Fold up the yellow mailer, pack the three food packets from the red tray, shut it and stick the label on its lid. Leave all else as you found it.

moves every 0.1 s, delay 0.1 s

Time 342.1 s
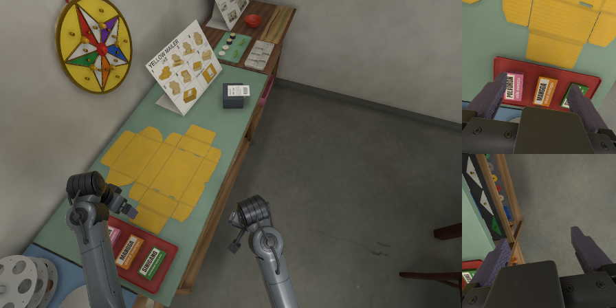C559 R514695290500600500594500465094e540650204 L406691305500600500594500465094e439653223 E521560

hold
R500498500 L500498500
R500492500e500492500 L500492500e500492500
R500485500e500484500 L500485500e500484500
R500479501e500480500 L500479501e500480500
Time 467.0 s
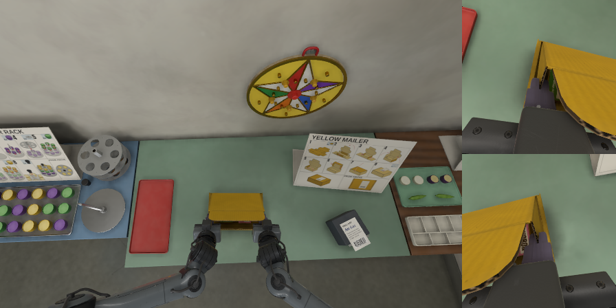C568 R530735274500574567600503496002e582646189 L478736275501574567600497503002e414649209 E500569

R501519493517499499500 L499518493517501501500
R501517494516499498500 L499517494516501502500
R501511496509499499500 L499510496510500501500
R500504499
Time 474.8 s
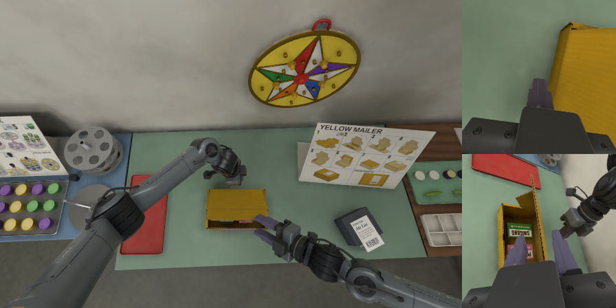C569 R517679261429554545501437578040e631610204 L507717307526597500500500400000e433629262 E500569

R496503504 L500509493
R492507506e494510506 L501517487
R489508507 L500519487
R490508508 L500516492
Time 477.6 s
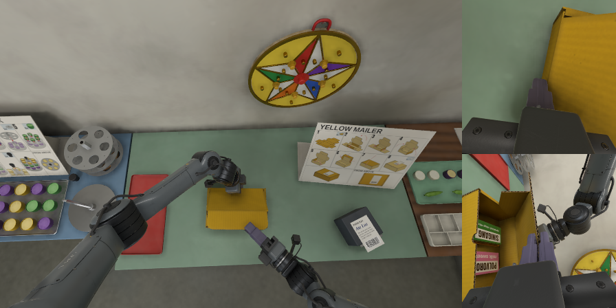C569 R510693260430510571501401515006e609632194 L507727301526597500500500400000e434632258 E500569

R500509503519500500500
R499508505519500500500
R499507507519500500500
R499506510519501500500
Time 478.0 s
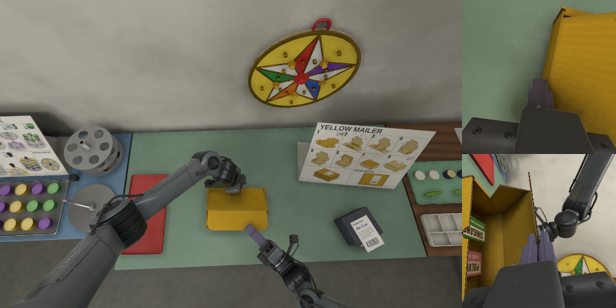C569 R511697260430489570500401485006e598639194 L507727302526597500500500400000e434632258 E500569

R499505512519501500500
R499504512519500500500
R499504513519500500500
R499504512518500500500
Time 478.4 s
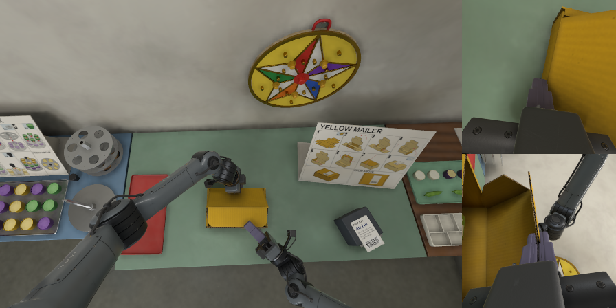C569 R511699264430470565500410457006e583646196 L507727302526597500500500400000e434632258 E500569

R499503508511500500500
hold
L501500498
hold
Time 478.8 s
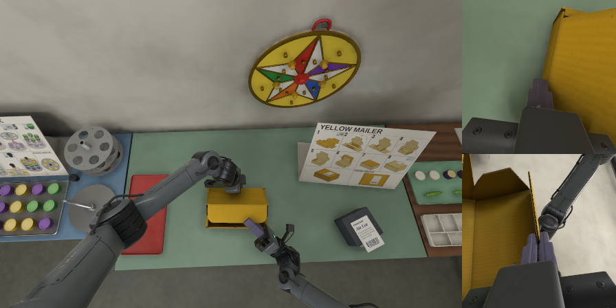C569 R510700266430461560500416446006e576648199 L507727302526597500500500400000e434632258 E500569

R500499501498500500523
R500496501491500500500
R500492499482500500500
R501491497478500500500
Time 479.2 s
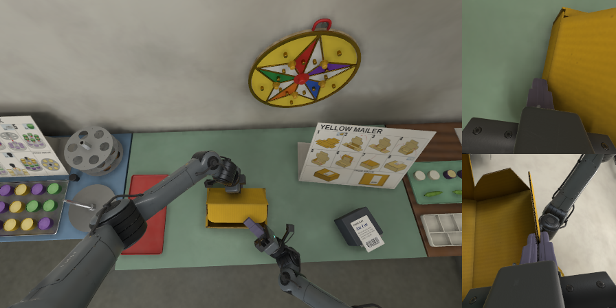C569 R510699267430467564500411454016e586645197 L507727301526597500500500400000e434632258 E500569

R501491495477500500500
R501491496477499500500
R501490497478499500500
R500490499478500500500
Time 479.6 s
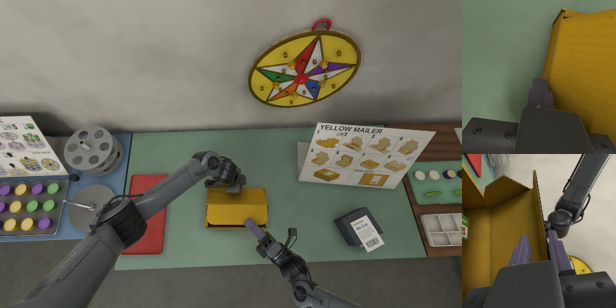C569 R510694265430491571500401487029e604637197 L507727301526597500499500400000e434632258 E500569

R501490497479500500500
R509490491484500500500
R516490484488501500500
R516488481487505498500
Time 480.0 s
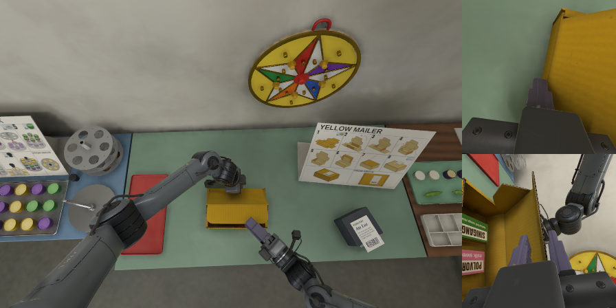C569 R513690262430511571500401515029e615628195 L507727301526597500500500400000e434632258 E500569

R512485483484510496496
R504483487483514494500e508489487
R499483491483516493493
R496483494483517492500
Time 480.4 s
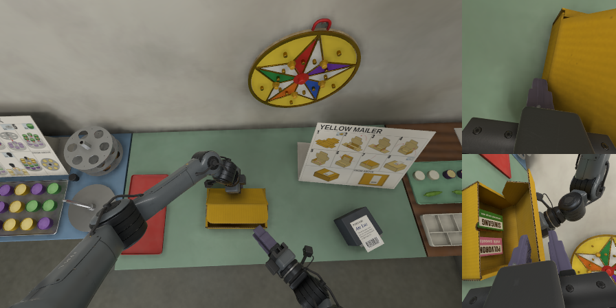C569 R517683255444533576498408539027e619623189 L507727301526597500500500400000e434632258 E500569

R495485495482517491500
R494489501482516490500
R493493510482515490500
R491498520483513489500
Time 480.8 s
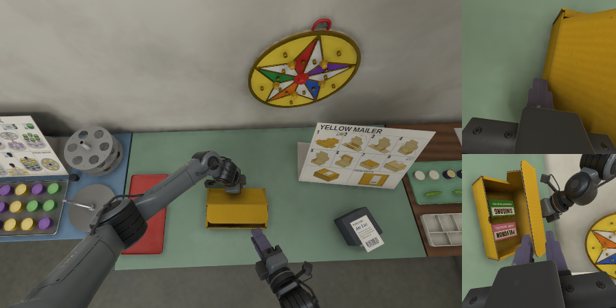C569 R515677255470560574499422563022e604633179 L507727301526597500500500400000e434632258 E500569

R489502528483511489497e419541504
R489504529485509491500e418534514
R490503525488507493500e422521509
R492503520490505493500e416508495
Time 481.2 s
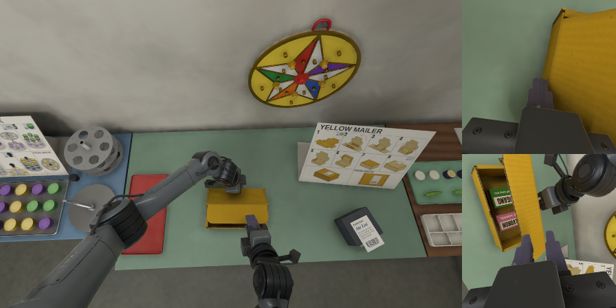C569 R511678266489579560500439579019e570646182 L507727301526597500500500400000e434632258 E500569

R493503518491505494500e410496484
R495503513493504495500e425489486
Re461492494
hold
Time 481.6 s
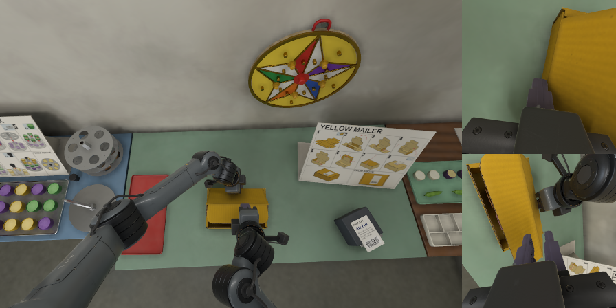C569 R508679272499586551501449586019e542644177 L506728301526597500500500400000e434632258 E500569

R502500501500501499500
hold
R499500501500500500500
R500503499e500499495
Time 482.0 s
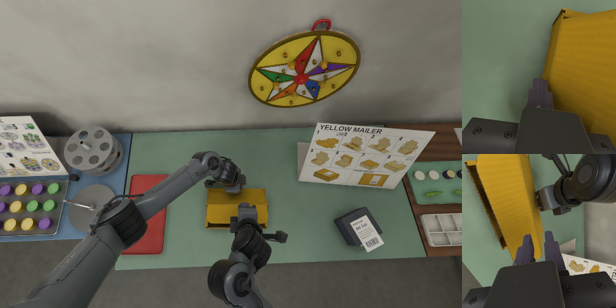C569 R508679273500586550501450586019e541644178 L507728301526597500500500400000e434632258 E500569

R500509496e500496487
R500513494e502494484
R499515493e505495486
R500515494500500500506e505496487
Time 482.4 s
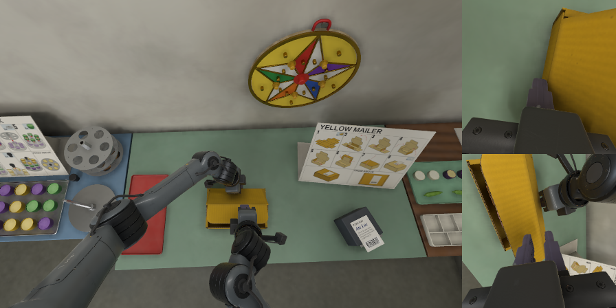C569 R508683271500586550501450586019e541642174 L507728301526597500500500400000e434632258 E500569

R500515493e507497489
R499515492500500500515
R500515492
R500515492500500500525
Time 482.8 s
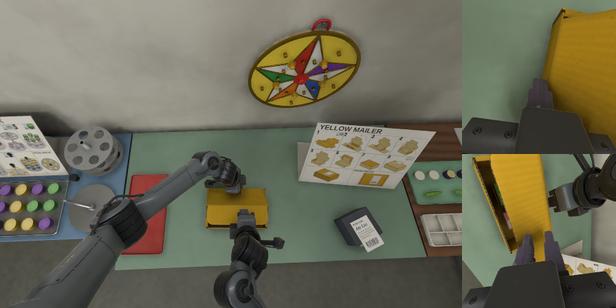C569 R508690268500586550501450586020e545641168 L507728301526597500500500400000e434632258 E500569

R500514492
R500515492500500500510
R500515494
R500515496500500500503
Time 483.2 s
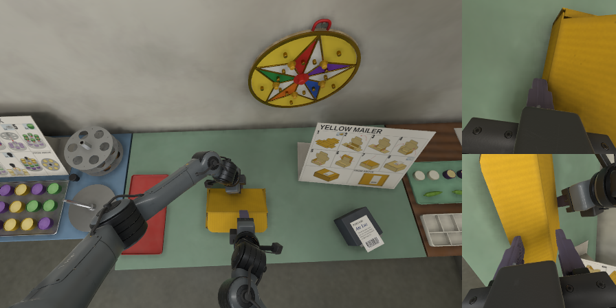C569 R508697265500586550501450586051e549640166 L507728301526597500500500400000e434632258 E500569

R500516500
R500517503
R500516505
R500515507
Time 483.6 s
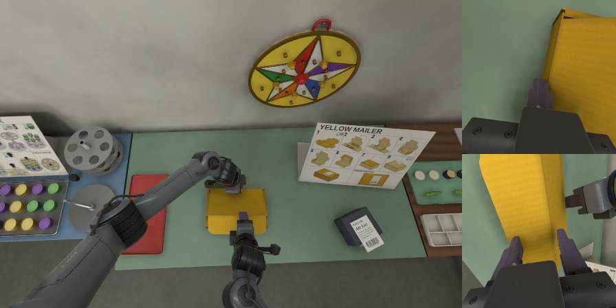C569 R508703265500586550501450586054e551641167 L507728301526597500500500400000e434632258 E500569

R500514509
R500513511
R500511513
R500507514
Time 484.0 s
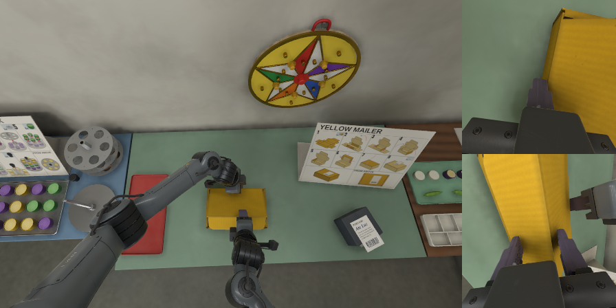C569 R508710268500587550501450587054e551643171 L507728301526597500500500400000e434632258 E500569

R500503509
hold
hold
R500506499
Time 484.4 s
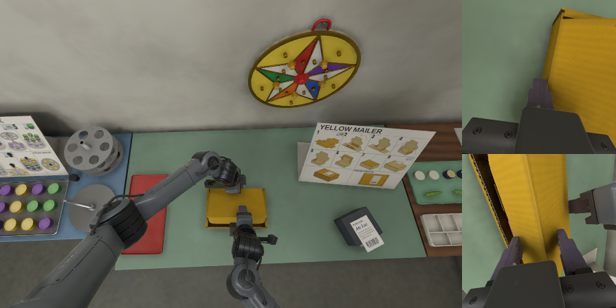C569 R508711271500587550501450587055e551644173 L507728301526597500500500400000e434632258 E500569

R500512496501499500500
R500514494
R501514493499500500505
R501511492493500500500
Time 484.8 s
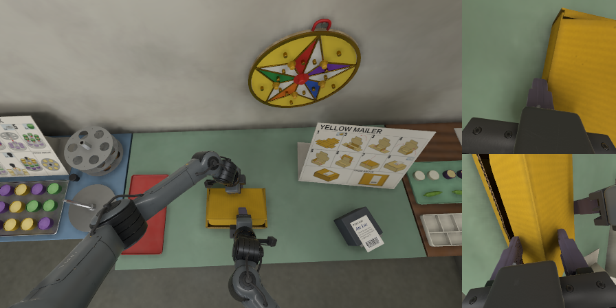C569 R508716269500586550501450586056e552643172 L507728301526597500500500400000e434632258 E500569

R501507490487500500511
R500503490483500500500
R500502489482500500500
R499504489482500500500
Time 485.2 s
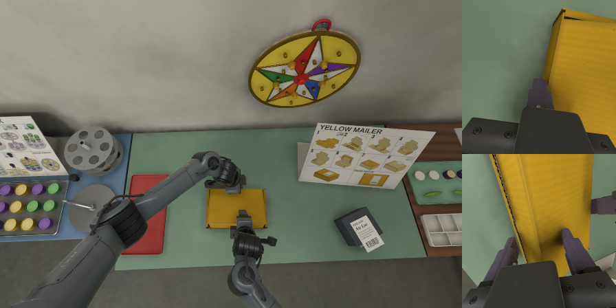C569 R508718265499594533501467594068e548645176 L507728301526597500499500400000e434632258 E500569

R499508491482500500500
R499510494485500500500
R499511496489500500503
R500510497493500500500
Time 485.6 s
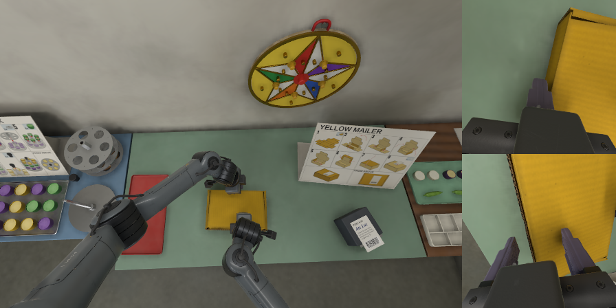C569 R508721262499599511501489599067e545647186 L507728301526597500500500400000e434632258 E500569

R500508498495499500500
R500507499
R499505500499500500500
R499505500
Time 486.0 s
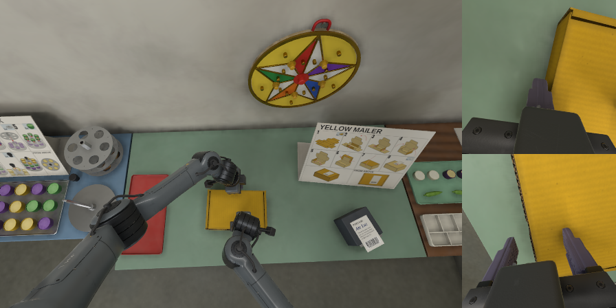C569 R508724261499600505500495600070e544647187 L507728301526597500500500400000e434632258 E500569

R500505500e493499498
hold
hold
hold
